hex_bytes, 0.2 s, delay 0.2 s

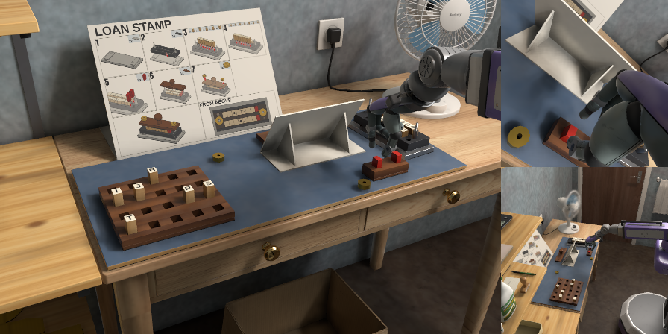R 266 487 933, 0 100 0, -44 0 90, 11, tips 15 27 122, 16 69 123, 6 36 87, -9 32 78, -18 32 71. Base. Camera 566, 1 50 87, 100 -1 0

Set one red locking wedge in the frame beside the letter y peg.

8067F9897800800800E2A800800800800800800800800800800800800800800800800800800
